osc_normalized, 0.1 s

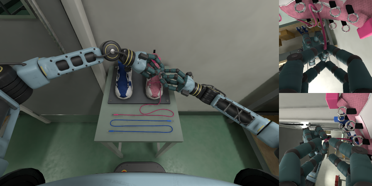R 507 -115 970, 32 92 24, 8 22 -97, 12, tips 19 -14 131, 19 14 131, -19 14 131, -19 -14 131. L 521 -84 999, 12 -85 -51, 96 -4 29, 3, tips 19 9 132, 19 -10 132, -19 -6 131, -19 7 131. Base. Head 0 55. Camera 141 -1 1371, 56 0 -83, 0 -100 0

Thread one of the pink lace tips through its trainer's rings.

[0.023, -0.017, -0.008, -0.044, 0.098, -0.030, 0.78, 0.000, 0.000, 0.000, 0.000, 0.000, 0.000, 0.000, 0.000, 0.000, 0.000, 0.000, 0.000, 0.008, 0.001, -0.007, 0.028, -0.042, 0.020, 1.00, 0.000, 0.000, 0.000, 0.000, 0.000, 0.000, 0.000, 0.000, 0.000, 0.000, 0.000, 0.000, 0.000, 0.000, 0.000, 0.000, 0.000]
